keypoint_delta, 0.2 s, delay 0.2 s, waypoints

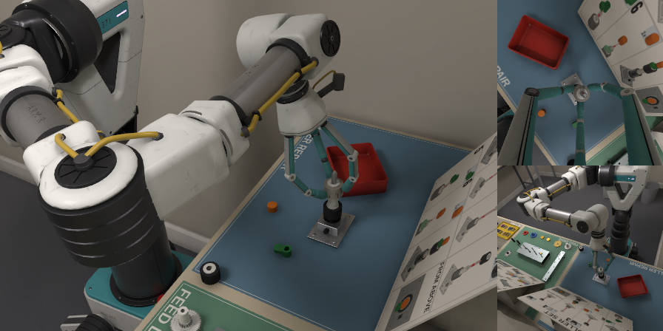R 107 591 672, 34 94 -1, -1 -1 -100, 30, tips 0 -19 199, 20 12 199, -19 11 199. Camera 1476, -4 62 78, 100 7 0

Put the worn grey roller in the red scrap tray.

R500481500500500484500500514t500508498i490494497m508495497
